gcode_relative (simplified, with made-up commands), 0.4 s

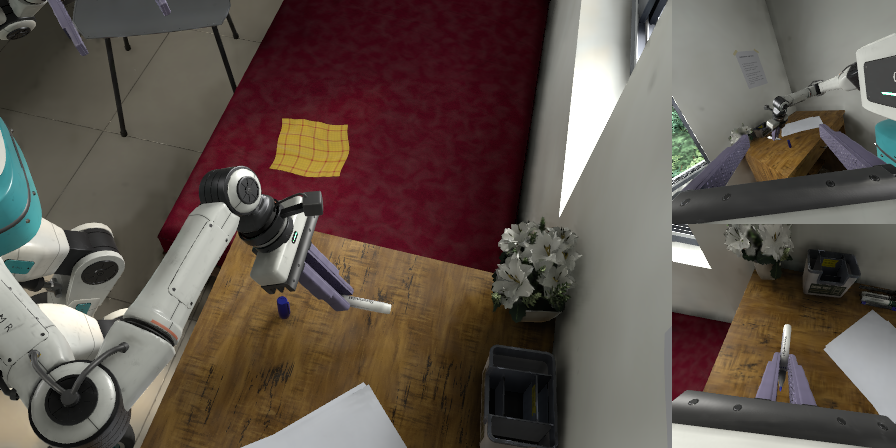R 488 -457 67, 41 -38 -83, -67 -74 1, 15. L 365 11 292, 2 -99 -10, -99 -1 -15, 128. Camera 270 -845 908, 27 50 -82, 87 -49 -1

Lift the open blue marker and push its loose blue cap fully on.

T1 G91 G1 X-16.4 Y26.0 Z41.6 A-1.8 B-0.4 C14.9 S0.0
T2 G91 G1 X16.3 Y-55.7 Z-2.6 A4.0 B-13.3 C-6.1 S50.6
